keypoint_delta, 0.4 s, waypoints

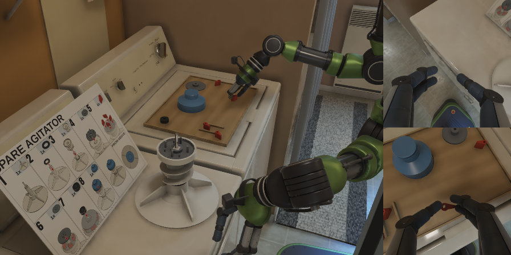R 171 694 1267, -30 89 34, 68 -5 73, 19, tips 0 -18 144, 12 14 145, -12 22 147. L 77 639 516, -46 87 -20, -39 0 92, 36, tips 0 27 146, 12 -26 147, -12 -26 147. Base. Camera 776, 1 56 83, 100 -1 0

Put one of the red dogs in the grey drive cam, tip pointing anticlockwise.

R465436407484496431456511413t500506498i500500500m500490497 L500500500497500504501500496t500501500i500500500m500500500 B500500500
